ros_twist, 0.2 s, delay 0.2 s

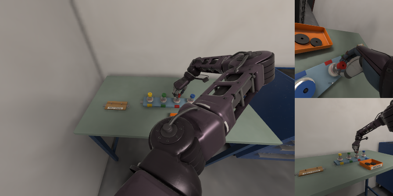R 130 -557 935, 1 0 -100, 57 82 0, 20, tips 13 22 104, 20 53 105, 5 55 105, -8 34 53, -18 33 48. Base. Head -61 46. Camera 87 -75 1370, 34 -61 -72, -88 -48 0

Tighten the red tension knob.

twist: {linear: {x: -0.001, y: -0.002, z: 0.001}, angular: {x: 0.00, y: 0.01, z: -1.85}}
gripper: {position: 0.004}
thumb: {thumb_x: 0.000, thumb_y: 0.000, thumb_z: 0.000}
index: {index_x: 0.000, index_y: 0.000, index_z: 0.000}
middle: {middle_x: 0.000, middle_y: 0.000, middle_z: 0.000}
ring: {ring_x: 0.000, ring_y: 0.000, ring_z: 0.000}
little: {little_x: -0.002, little_y: 0.000, little_z: -0.005}
cmd_vel: {linear: {x: 0.000, y: 0.000}, angular: {z: 0.00}}
head: {pan: 0.00, tilt: 0.00}
